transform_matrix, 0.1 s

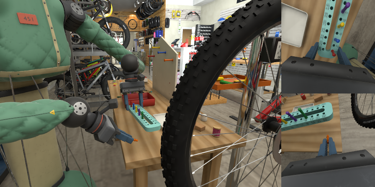R 617 -52 59, 48 60 -64, 77 -64 -1, 7. L 536 143 96, 19 -17 -97, -68 -73 0, 59. Camera 864 -453 362, -42 86 -28, 90 44 -1
right matrix: 0.413 0.771 0.484 0.617 0.484 -0.636 0.601 -0.052 0.771 -0.014 -0.636 0.059; gripper: 0.007
left matrix: 0.706 -0.683 0.187 0.536 -0.661 -0.730 -0.171 0.143 0.253 -0.002 -0.967 0.096; gripper: 0.059

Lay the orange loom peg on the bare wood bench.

right matrix: 0.335 0.786 0.520 0.615 0.417 -0.619 0.666 -0.055 0.845 -0.006 -0.535 0.036; gripper: 0.000
left matrix: 0.705 -0.683 0.189 0.536 -0.661 -0.730 -0.174 0.144 0.257 -0.002 -0.966 0.096; gripper: 0.049
